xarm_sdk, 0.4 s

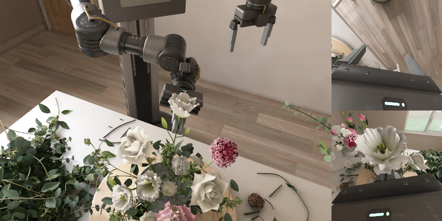R 760 -103 1108, 88 -45 -14, -40 -88 27, 3. L 553 213 1176, 0 0 -100, 0 100 0, 110. Camera 1159 -272 1575, -69 24 -69, 33 94 0
right.set_servo_cartesian([760.4, -102.6, 1107.9, 118.1, -72.5, 36.2])
right.set_gripper_position(25)
left.set_servo_cartesian([552.5, 213.4, 1176.3, 180.0, 0.0, 180.0])
left.set_gripper_position(850)

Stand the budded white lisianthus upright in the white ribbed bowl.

right.set_servo_cartesian([762.6, -103.1, 1099.1, 118.1, -72.5, 36.2])
right.set_gripper_position(141)
left.set_servo_cartesian([552.5, 213.5, 1176.3, 180.0, 0.0, 180.0])
